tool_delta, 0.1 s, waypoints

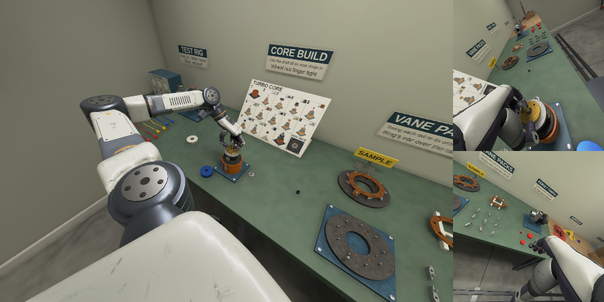R 530 246 -362, 0 100 0, 84 0 54, 96, tips 15 -12 123, 21 106 124, 4 106 125, -13 107 122, -28 104 102. L 21 438 481, -3 99 -15, -95 2 32, 16, tips 17 -24 107, 18 -65 106, 7 -45 62, -10 -43 56, -22 -41 51. Base. Head 57 43. Camera 1422, 0 69 73, 100 0 0

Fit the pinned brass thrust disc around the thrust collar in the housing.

R499501501500500500500 L500497502499500500523t497515505i497484507m500501508r500503505l501502505 B500500500 E495500
